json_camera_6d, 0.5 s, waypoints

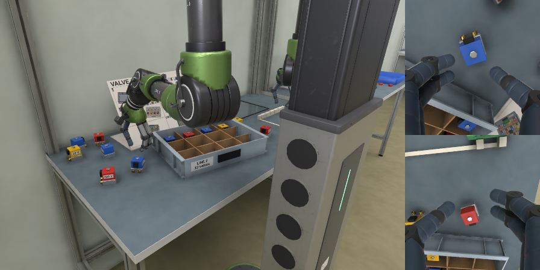R 372 -155 1237, -1 91 41, 69 30 -66, 44, tips 0 -31 146, 12 30 147, -12 30 147. L -228 32 927, -1 91 41, -87 -21 45, 43, tips 0 30 145, 12 -30 146, -12 -30 147. Base. Camera 512, 1 -91 -41
{"right": {"position": [0.372, -0.155, 1.237], "rotation": [0.726, -0.276, 0.630, 0.688, 0.298, -0.662], "gripper": 0.044, "thumb": [0.000, -0.031, 0.146], "index": [0.012, 0.030, 0.147], "middle": [-0.012, 0.030, 0.147]}, "left": {"position": [-0.228, 0.032, 0.927], "rotation": [-0.501, 0.355, -0.790, -0.866, -0.211, 0.454], "gripper": 0.043, "thumb": [0.000, 0.030, 0.145], "index": [0.012, -0.030, 0.146], "middle": [-0.012, -0.030, 0.147]}, "base": [0.000, 0.000, 0.000]}

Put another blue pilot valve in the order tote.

{"right": {"position": [0.372, -0.155, 1.237], "rotation": [0.726, -0.276, 0.630, 0.688, 0.298, -0.661], "gripper": 0.043, "thumb": [0.000, -0.030, 0.146], "index": [0.012, 0.030, 0.147], "middle": [-0.012, 0.029, 0.147]}, "left": {"position": [-0.232, 0.039, 0.925], "rotation": [-0.505, 0.348, -0.790, -0.863, -0.216, 0.457], "gripper": 0.050, "thumb": [0.000, 0.037, 0.146], "index": [0.012, -0.035, 0.147], "middle": [-0.012, -0.035, 0.147]}, "base": [0.000, 0.000, 0.000]}
